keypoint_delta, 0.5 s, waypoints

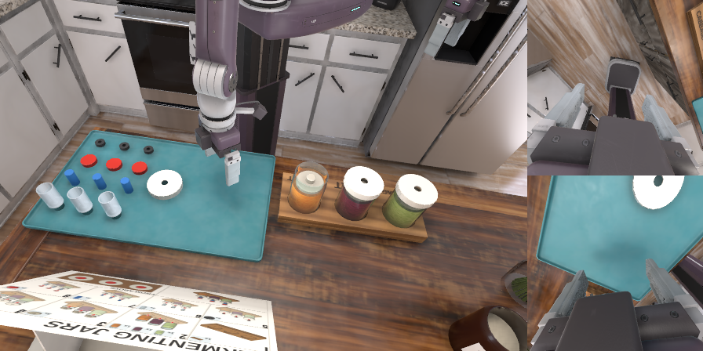R -58 516 464, 2 100 -1, -54 2 84, 94. L 493 341 765, 0 100 0, -77 0 -63, 94. Base. Camera 641, 6 76 64, 100 -8 0

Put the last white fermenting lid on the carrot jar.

R352569518527502530467499473 L500500500499500501499500501 B500500500
